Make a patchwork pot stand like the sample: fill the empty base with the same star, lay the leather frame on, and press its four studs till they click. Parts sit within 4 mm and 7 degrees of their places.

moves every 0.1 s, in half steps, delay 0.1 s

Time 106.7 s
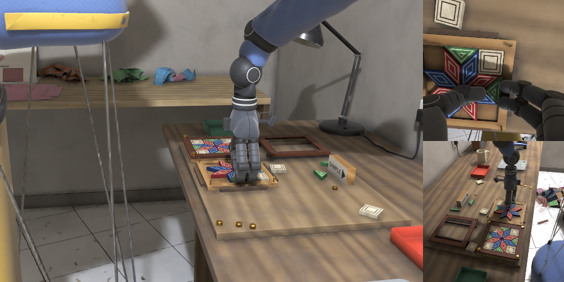C517 R522614539500600502519502402021t500476659i515520660m485519660e583474465

R497502500
hold
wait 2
Rt500503498i500498499m500498499
Rt500500499i500499500m500499500
Rt500498500i500502500m500502500
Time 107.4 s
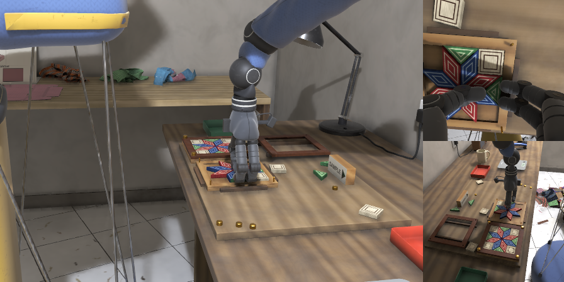C517 R522614539500600502519502402021t500476659i515520660m485519660e583475465

Rt500497500i500503500m500503500
Ri500504500m500504500
Rt500499500
Rt500501500
hold
R508490494500504500500
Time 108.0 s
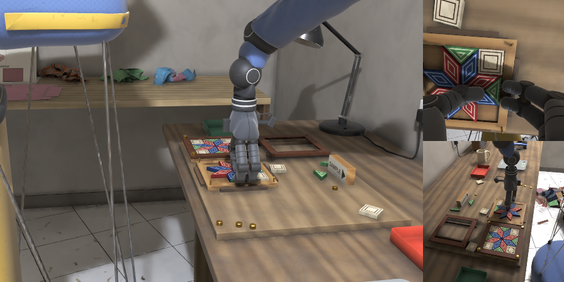C517 R522614539500600502519502402027t500474659i515523660m485523660e583475465

R525476486500510500500
R555472470500520500500
R589480453500532500500
R611488438499540501500e509464391
R618492434497542500500
